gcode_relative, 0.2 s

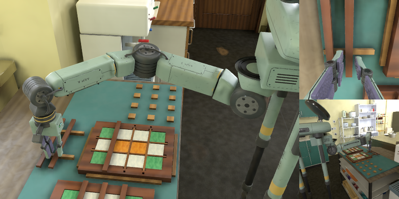R 840 181 819, 0 -1 -100, -100 -7 0, 23. Base. Camera 401 808 1557, 15 -79 -60, -98 -18 0

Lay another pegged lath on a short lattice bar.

G91 G1 X0.0 Y0.3 Z-6.4
